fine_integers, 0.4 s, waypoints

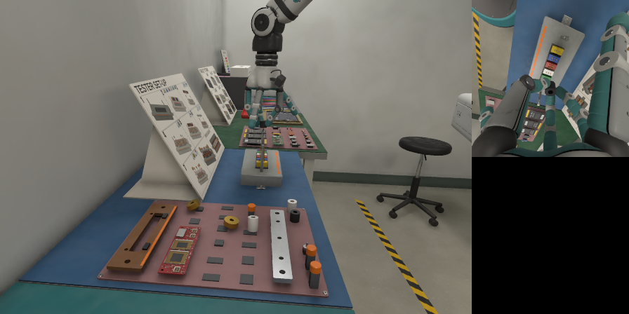R 611 -72 148, 0 0 -100, 97 -26 0, 16, tips 0 -14 147, 110 -36 132, 9 14 148, -10 14 149, -112 -37 129. Camera 358 720 322, 37 -87 -32, -92 -40 2
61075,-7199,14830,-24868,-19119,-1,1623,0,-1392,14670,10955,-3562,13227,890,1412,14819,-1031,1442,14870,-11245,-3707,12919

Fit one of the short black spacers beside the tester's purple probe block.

63803,-16042,14830,-24406,-19791,12,225,0,-812,14388,11297,-3659,12891,554,909,14556,-694,1024,14648,-11302,-3638,12864
